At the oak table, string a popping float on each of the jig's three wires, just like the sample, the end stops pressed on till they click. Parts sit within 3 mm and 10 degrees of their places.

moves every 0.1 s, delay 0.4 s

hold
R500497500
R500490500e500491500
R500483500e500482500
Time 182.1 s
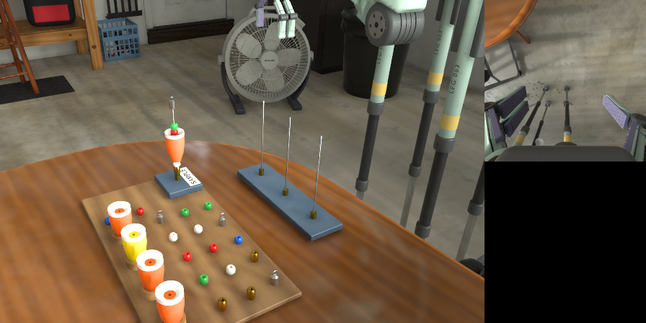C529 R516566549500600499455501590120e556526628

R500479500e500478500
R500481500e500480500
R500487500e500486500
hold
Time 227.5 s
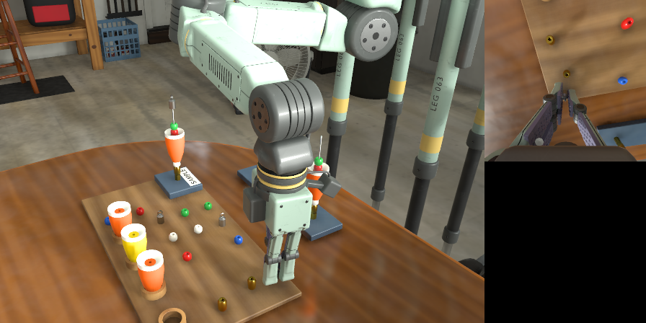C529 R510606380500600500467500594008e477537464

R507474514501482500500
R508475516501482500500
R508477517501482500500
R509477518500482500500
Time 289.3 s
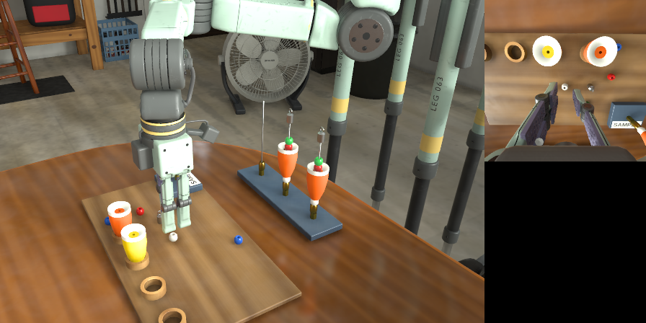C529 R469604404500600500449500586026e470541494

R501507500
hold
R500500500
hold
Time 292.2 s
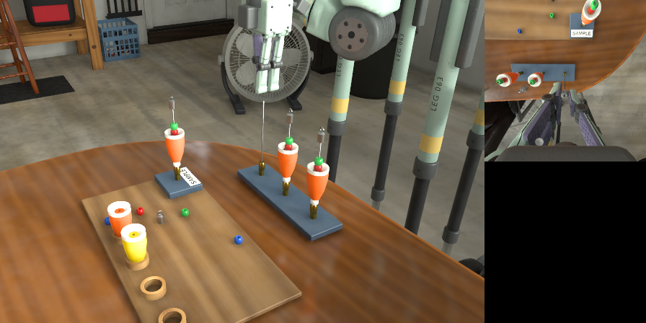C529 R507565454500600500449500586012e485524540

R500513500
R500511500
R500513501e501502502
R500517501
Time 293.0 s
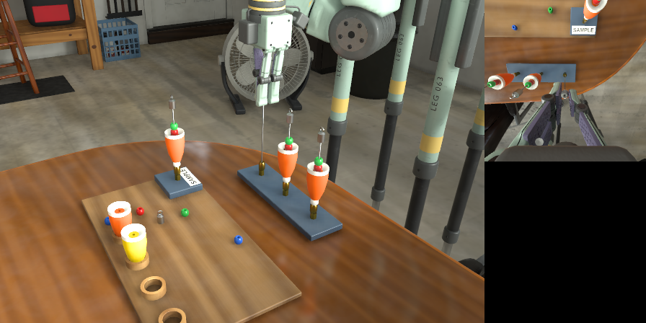C529 R507573454500600500449500586012e485528541

R500529500
R500527500
R501520500
R500511500500500501515
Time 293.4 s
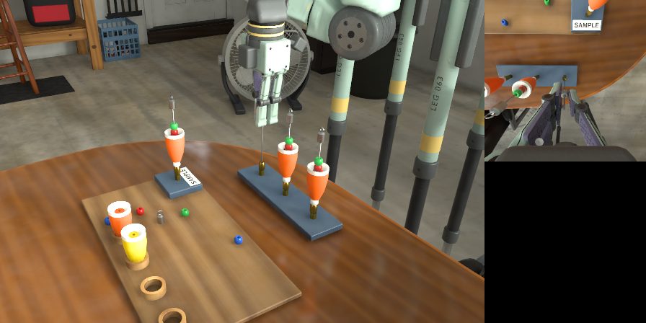C529 R507585454500600500450500586012e483534541

R500504500
R500502500
hold
R500500500
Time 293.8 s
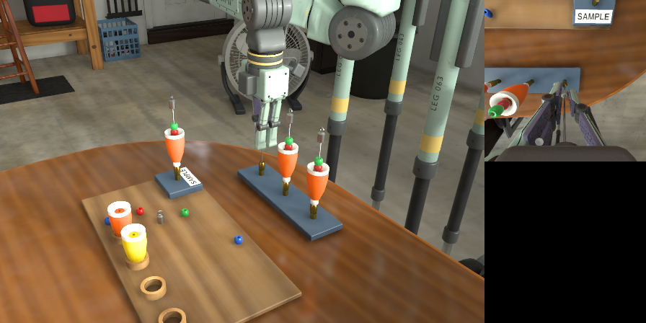C529 R507595454500600500450500586012e482538541

hold
hold
hold
hold
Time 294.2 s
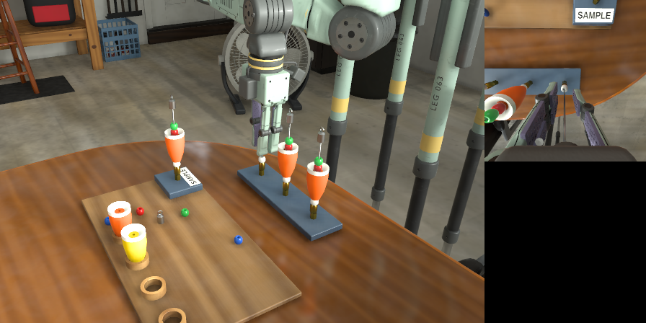C529 R507596454500600500450500586027e482538541

R492498494500500500525
R483496486
R475495477
R471494470
R468494466
R468494465
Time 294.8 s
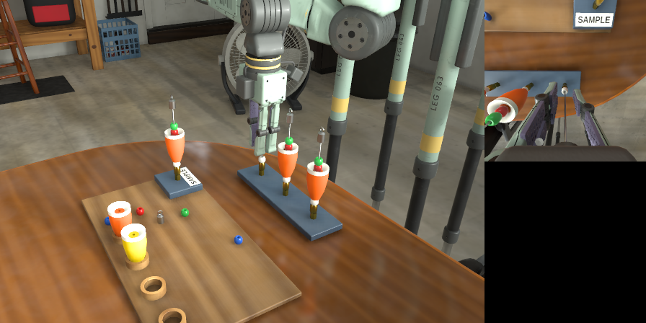C529 R504595452500600500450500586031e481537539

R466494465
R466495466
R465496467
R464496469
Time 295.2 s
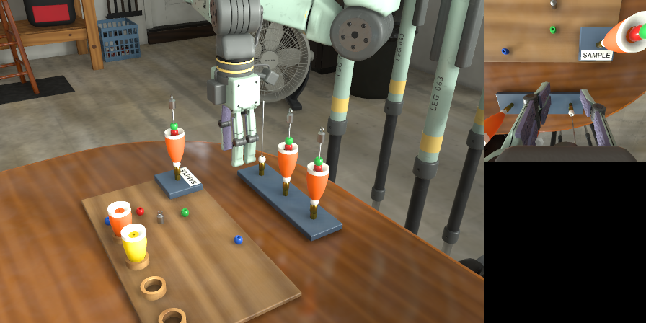C529 R490593437500600501450499586052e476536526

R462497470
R460498472
R460501474
R460502476
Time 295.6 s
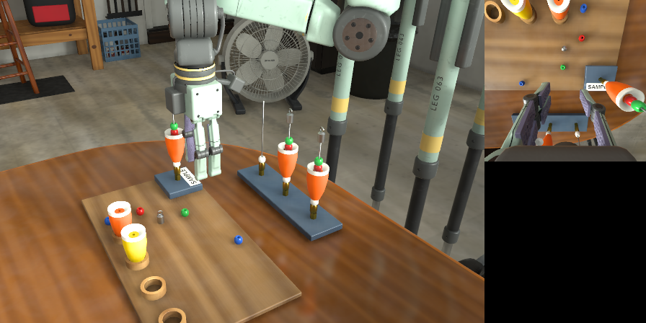C529 R475591423501600501450500586052e472536513

R464505479
R470508483
R480508488
R489505493
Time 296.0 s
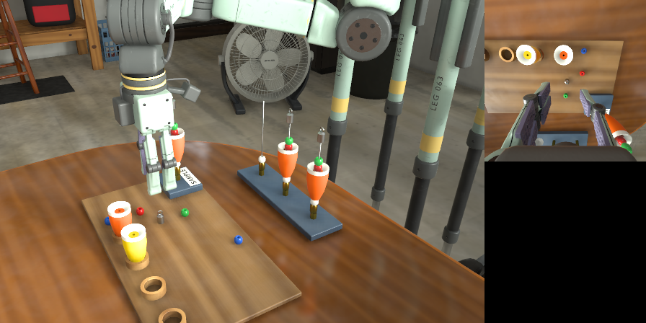C529 R457591411501600501449500586052e471537500

R495502497
hold
hold
hold
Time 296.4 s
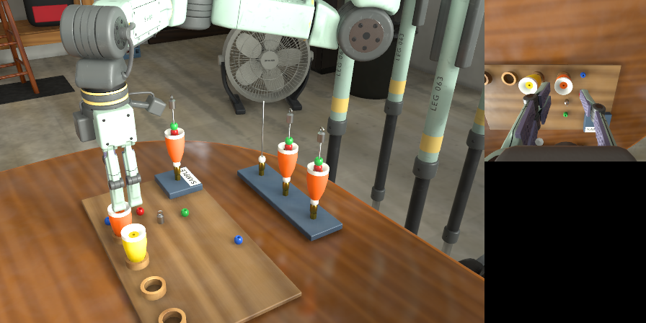C529 R448594406500600501450500586052e470539493

hold
R500513500
R500524499500500500497
R500523499
R501515500500500500480
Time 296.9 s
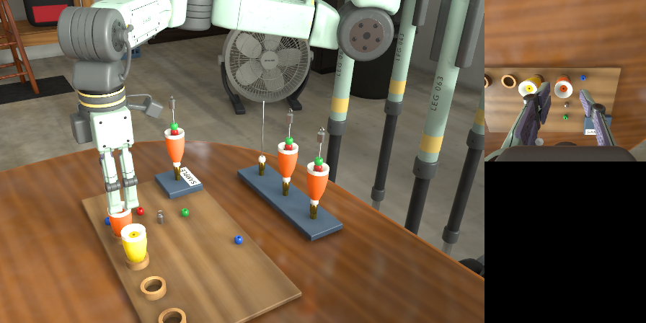C529 R447594406500600500450500586052e470539493

R501507500
hold
hold
hold
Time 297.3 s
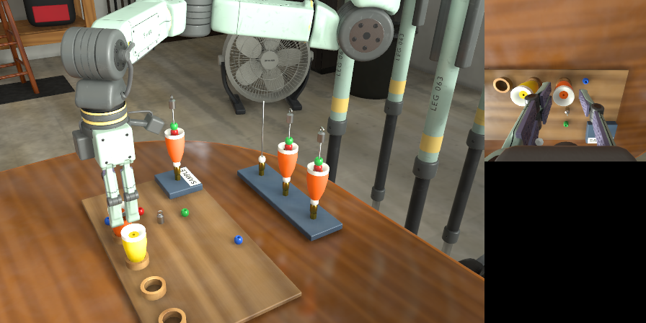C529 R447602406500600501450499586048e470543493

R501490501
R503478503
R509468508
R515463513
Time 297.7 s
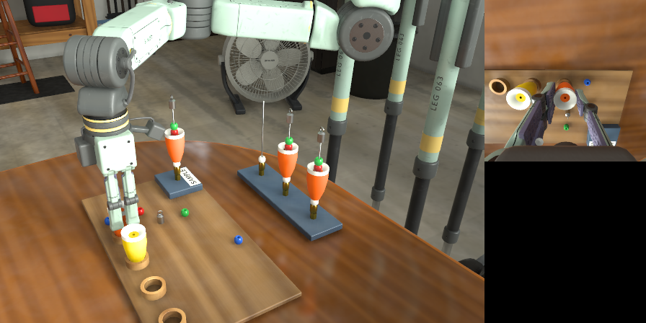C529 R448603406500600500450500586034e470543493

R522462518
R527464523
R531467526
R534469528
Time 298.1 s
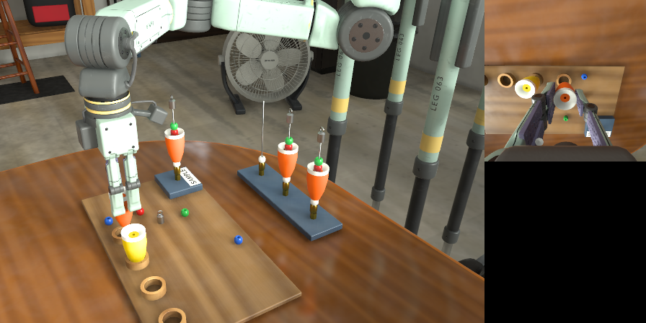C529 R450593408499600500450500586034e471537497

R536473529
R536475530
R537477531
R538478532
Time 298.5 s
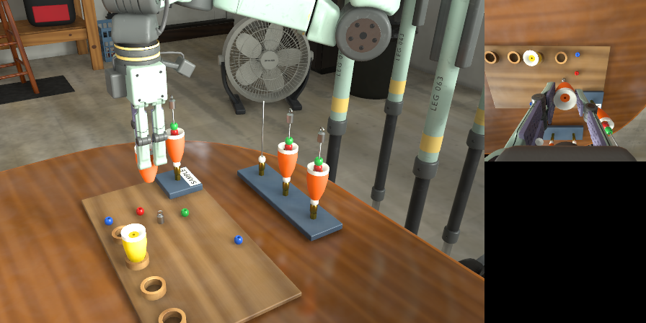C529 R463577418499600500450500586034e473528509

R539480532
R539482532
R539484532
R539487532e514493526
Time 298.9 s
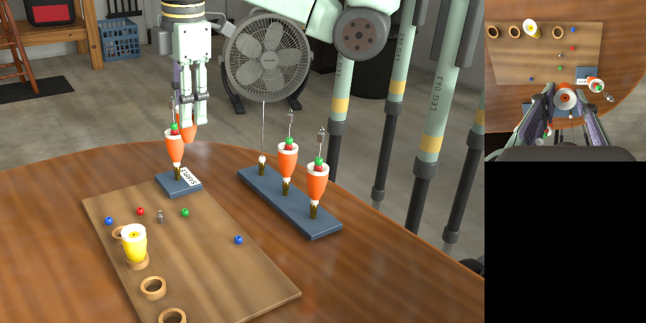C529 R479566431499600500449500586034e478523521

R534492528e513495523
R528497523
R518500515
R510502508
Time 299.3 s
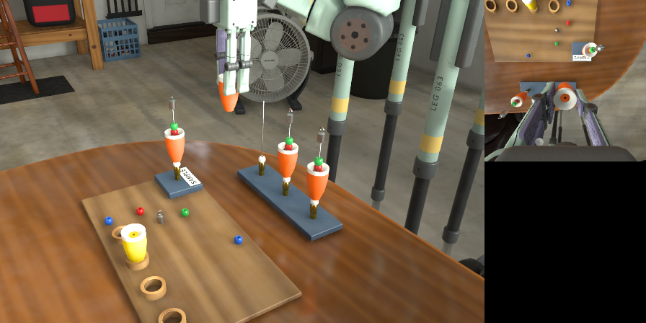C529 R496559445499600500449500586034e484520533

R505502504
hold
hold
hold
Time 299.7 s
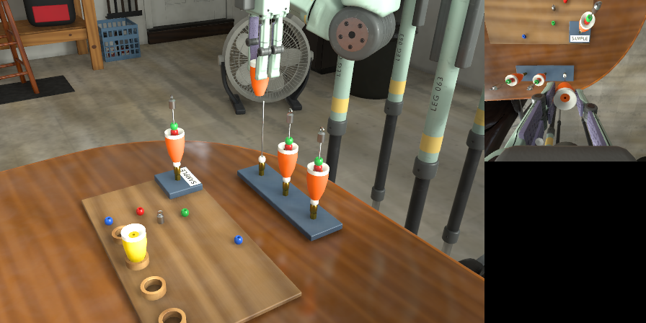C529 R506557454499600500449500586034e487520538

R500504500
R501508500
R500510500
R500510500
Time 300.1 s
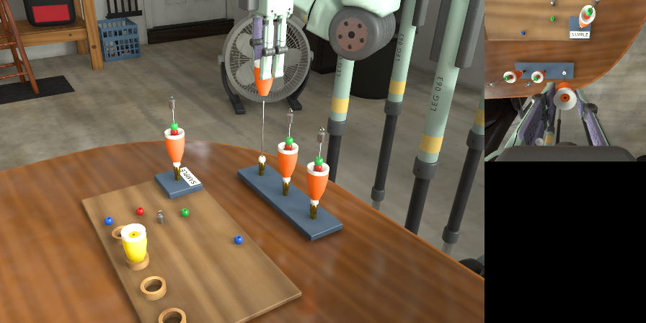C529 R507558454500600500450500586034e487520539

R500513500
R500517500
R500525500e498510504
R500532500e498512505
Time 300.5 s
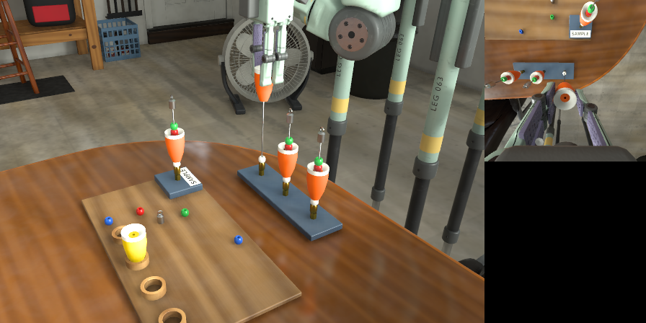C529 R507562454500600500450500586034e486522539

R500536501
R500536500
R500534500
R500530500499500500500
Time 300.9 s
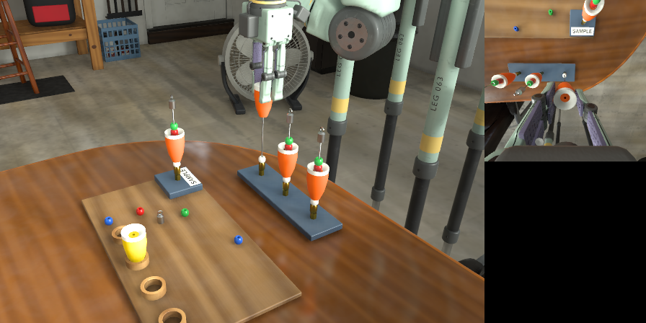C529 R507573454500600501450499586034e485526540

R500520500
R500511501500500500518
R500505500
R500502500
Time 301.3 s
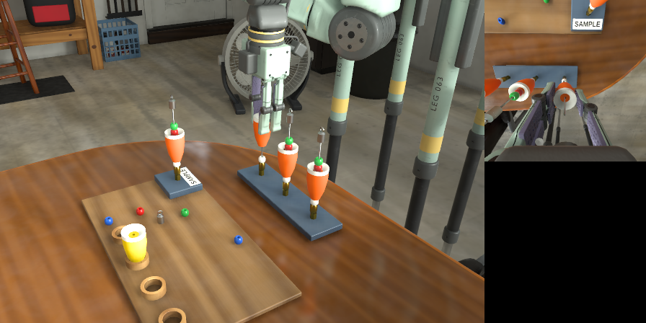C529 R507588454500600500450500586034e483533541

hold
R500500500
hold
hold
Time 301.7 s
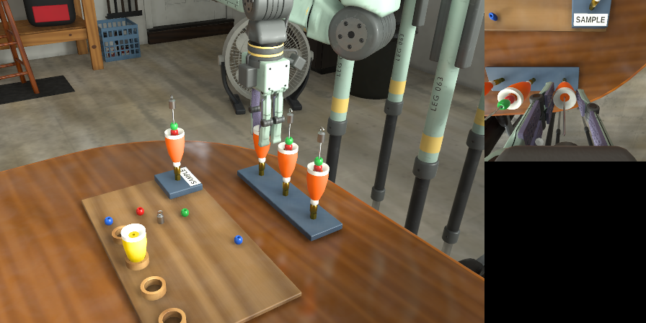C529 R507591454500600500450500586046e483535541

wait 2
R493496493
R485493485
R479493476
R474495467
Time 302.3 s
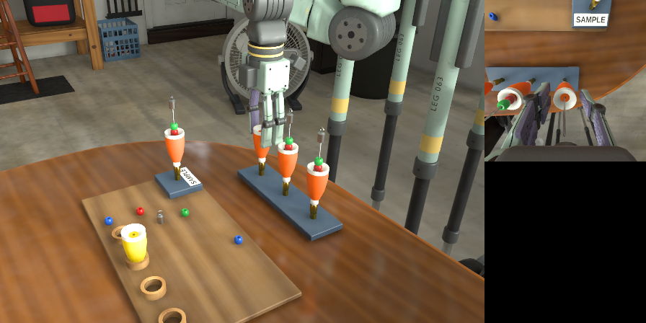C529 R507591454500600500450500586052e483535541

R471499463
R467503461499500500475
R463508464
R460511469
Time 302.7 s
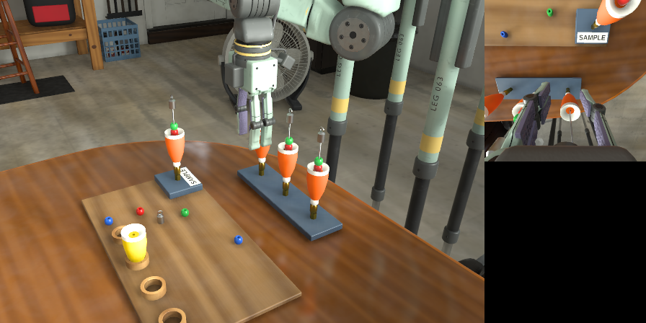C529 R498588445500600501450500586052e479533532

R457513476
R454515483
R451517489
R452518494
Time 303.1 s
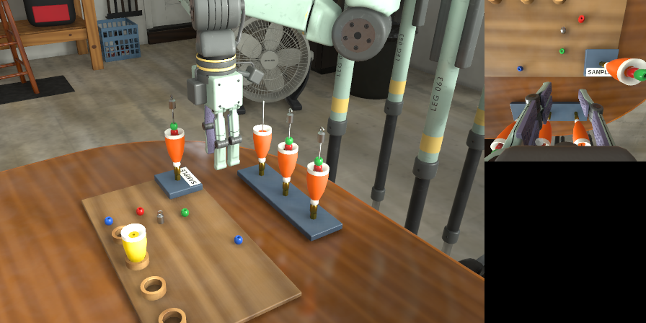C529 R482591429501600500450500586040e474535518

R458517498
R467516499
R480511499
R489507499
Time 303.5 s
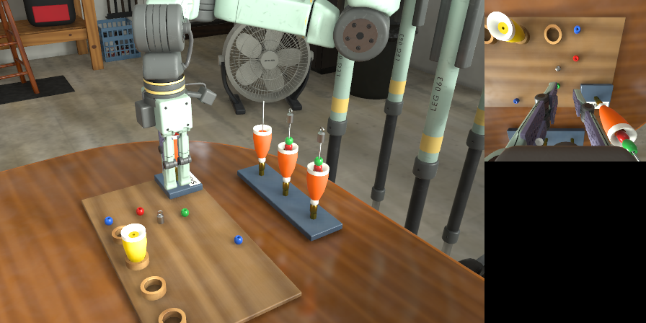C529 R462598423501600500450500586027e472540513

R495504499500500501500
hold
hold
hold
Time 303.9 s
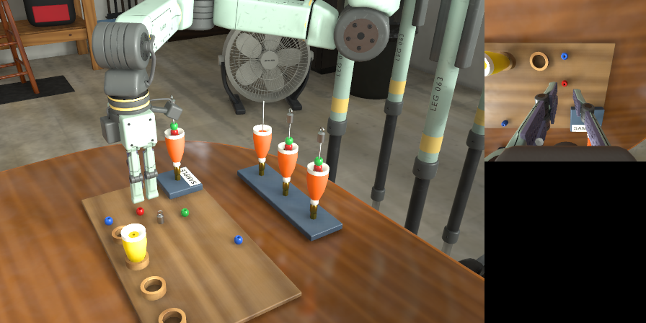C529 R452603423501600500450500586027e471543511

hold
R500511500
R500521499500500500497
R500521499
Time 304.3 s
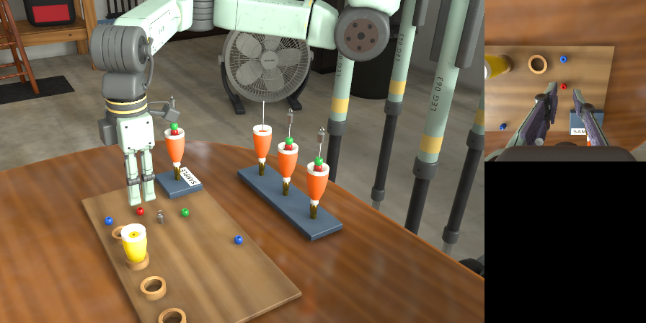C529 R452604423500600500450500586027e471543511

R500514500500500500482
R500507500
hold
hold
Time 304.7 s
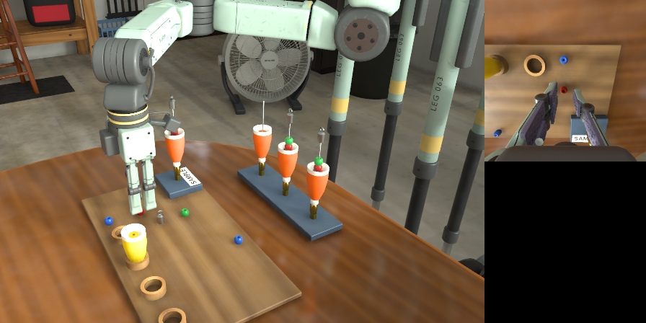C529 R451610422500600500450500586024e471547510

hold
R502490501
R504478501
R510468502
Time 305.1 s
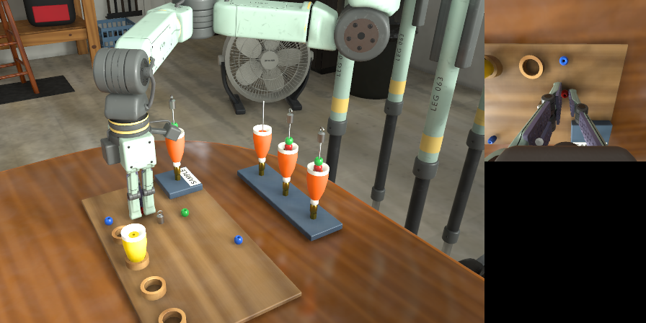C529 R451612422500600500450500586012e471547510

R516463503
R523461506
R527464508
R530467511
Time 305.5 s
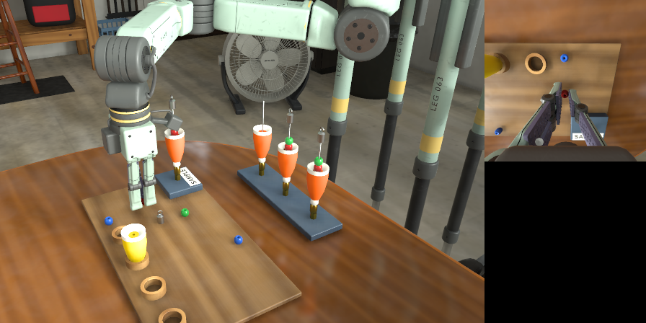C529 R454604423500600500450500586012e471543511

R533469513
R534472515
R534475516
R534477518
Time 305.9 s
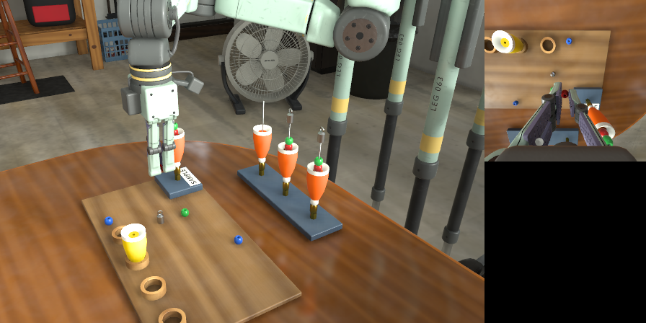C529 R465588426500600500450500586012e473534516

R534478520
R534479523
R534480525
R533483526
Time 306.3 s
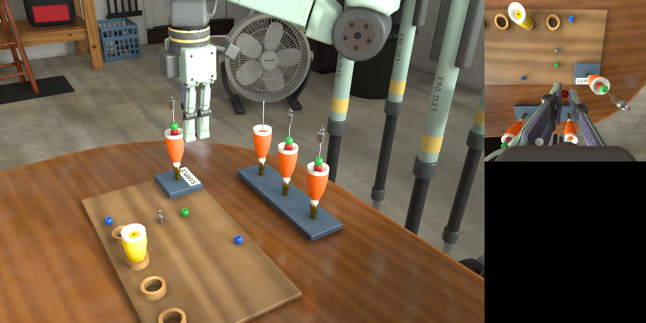C529 R480576433500600500450500586012e477528523

R533486526
R530490526e512495521
R526495523e511496519
R518500516
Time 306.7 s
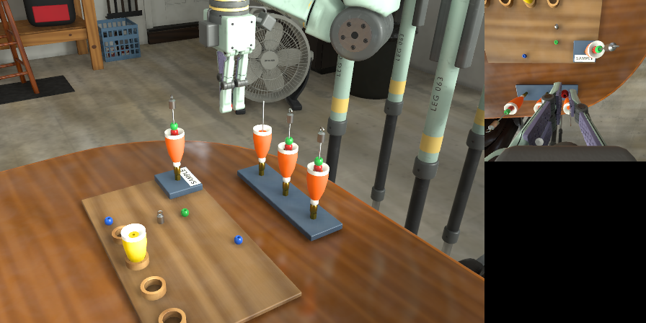C529 R495567444499600500450500586012e481524532

R510502508
R504502503
R502501501
hold
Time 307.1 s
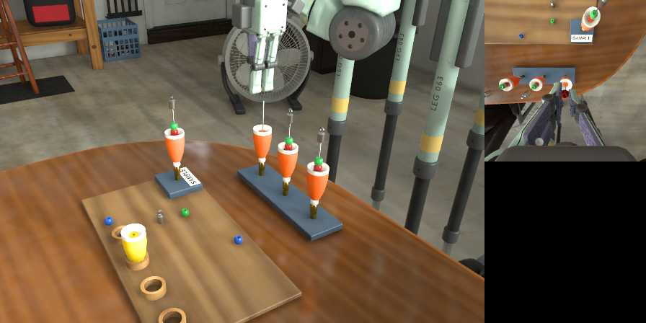C529 R506565453499600500450500586012e486522540

hold
hold
R500507500
R501514500
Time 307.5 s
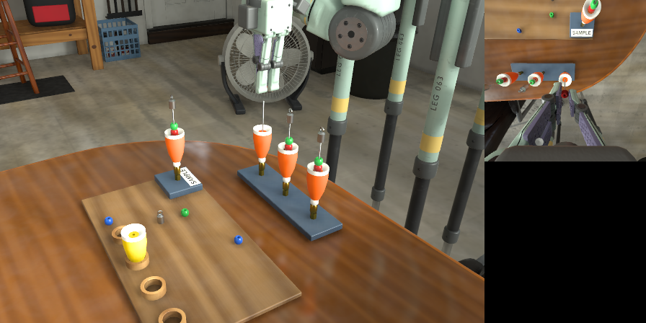C529 R507565454500600500450500586012e486523540

R501514501
R500511500
R500512500
R500516500
R500518500
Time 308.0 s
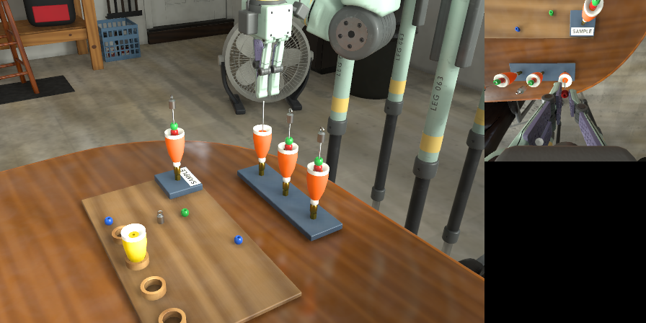C529 R507569454500600500450500586012e486525540

R500517500
R500517500
R500517500
R500514500
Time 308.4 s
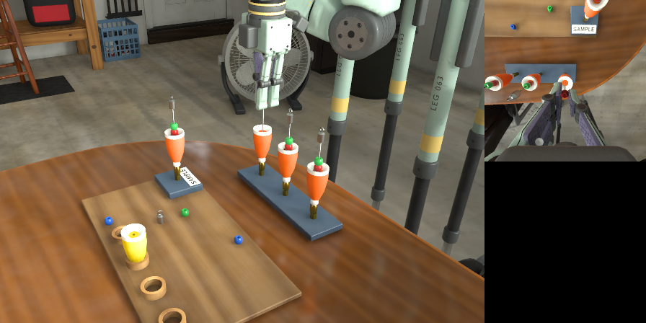C529 R507575454501600500450500586012e485528541

R500509500500500501515
R500504500
R500502500500500500500
hold
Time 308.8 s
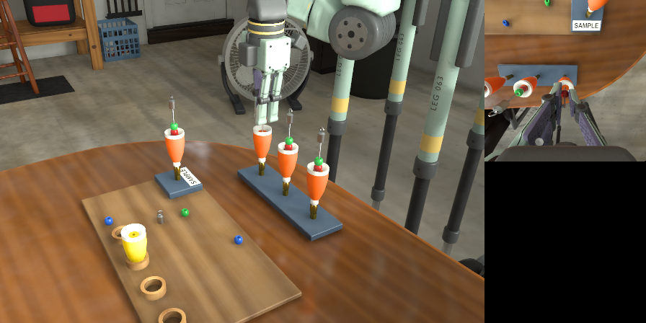C529 R507583454501600500450500586012e484531541

hold
hold
hold
hold
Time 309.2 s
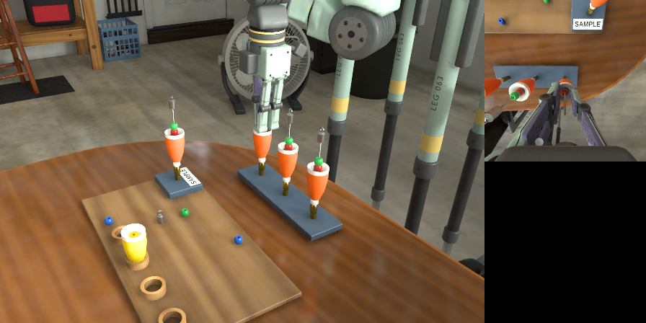C529 R507585454500600500450500586026e484532541

R491499494e499497497
R482498487
R473501480
R469505475
R468510472
R470513471
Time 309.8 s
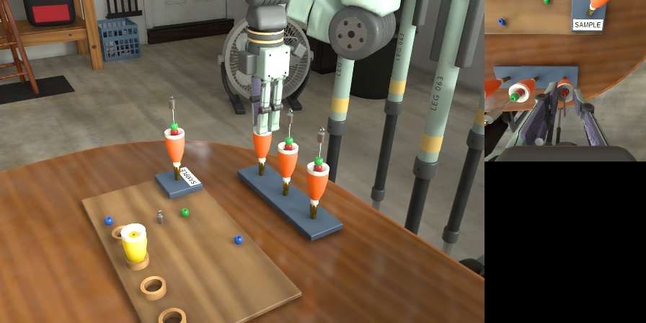C529 R505584453500600500450500586027e483531539

R471515471
R472518470
R473520471
R475521472
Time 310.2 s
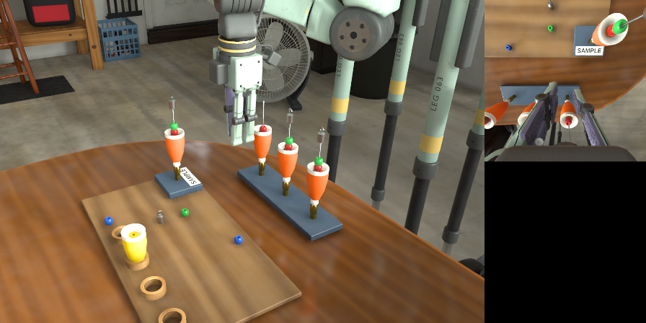C529 R492587442501600501450500586027e478533529

R477521475
R481520479
R487515486
R493509493
